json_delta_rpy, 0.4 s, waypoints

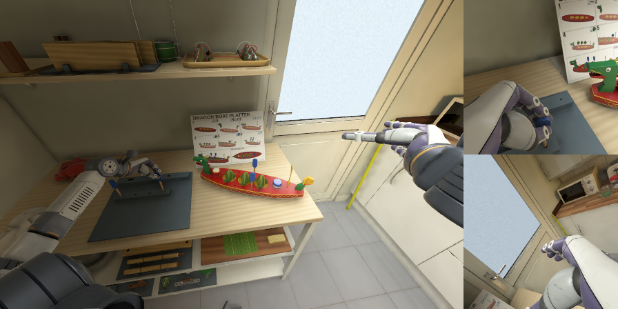R 539 -111 489, 71 62 -33, 67 -75 1, 96, tips 15 -12 123, 21 106 124, 4 106 125, -13 107 122, -28 104 102. L 485 554 137, 28 -45 -85, -85 -53 0, 0, tips 15 -38 124, 25 -51 125, 6 -54 125, -10 -40 61, -21 -39 55. Base. Head 24 38. Camera 129 35 673, 72 32 -62, 40 -91 0

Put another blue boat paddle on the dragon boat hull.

{"right": {"position": {"x": -0.1, "y": -0.3, "z": -0.1}}, "left": {"position": {"x": 32.3, "y": -36.5, "z": 56.4}, "rotation": {"roll": 0.0, "pitch": 0.0, "yaw": -2.6}, "thumb": {"thumb_x": 2.0, "thumb_y": -15.0, "thumb_z": -5.3}, "index": {"index_x": -2.8, "index_y": 7.9, "index_z": -3.0}, "middle": {"middle_x": -0.4, "middle_y": 7.7, "middle_z": -3.7}, "ring": {"ring_x": 0.0, "ring_y": -0.5, "ring_z": -3.2}, "little": {"little_x": -0.3, "little_y": -0.9, "little_z": -2.7}}, "base": {"forward": 0.1, "left": 0.1, "turn_left": 0.0}}
